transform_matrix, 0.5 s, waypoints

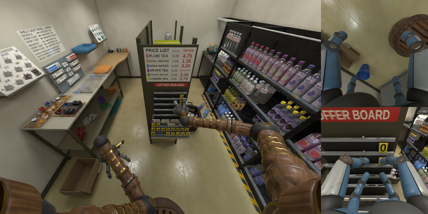R 891 -183 283, 96 0 -29, -21 -70 -68, 52, tips 0 -36 179, 36 0 179, -1 36 179, -36 0 179. L 445 354 99, 0 0 -100, 0 -100 0, 195, tips 0 110 179, 110 0 179, 0 -110 179, -110 0 179. Base. Head 0 43. Camera 120 -2 973, 73 0 -68, 0 -100 0
right matrix: 0.207 -0.205 0.957 0.891 -0.710 -0.704 0.002 -0.183 0.673 -0.680 -0.291 0.283; gripper: 0.052; thumb: 0.000 -0.036 0.179; index: 0.036 0.000 0.179; middle: -0.001 0.036 0.179; ring: -0.036 0.000 0.179
left matrix: 1.000 0.000 -0.002 0.445 0.000 -1.000 0.002 0.354 -0.002 -0.002 -1.000 0.099; gripper: 0.195; thumb: 0.000 0.110 0.179; index: 0.110 0.000 0.179; middle: 0.000 -0.110 0.179; ring: -0.110 0.000 0.179
base: 0.000 0.000 0.000
head: -0.001 0.749

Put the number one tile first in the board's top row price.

right matrix: 0.237 -0.240 0.941 0.752 -0.708 -0.707 -0.002 -0.110 0.666 -0.666 -0.338 0.163; thumb: 0.000 -0.035 0.179; index: 0.035 0.000 0.179; middle: -0.001 0.037 0.179; ring: -0.037 0.000 0.179
left matrix: 1.000 0.000 -0.001 0.445 0.000 -1.000 0.001 0.354 -0.001 -0.001 -1.000 0.098
head: -0.002 0.750
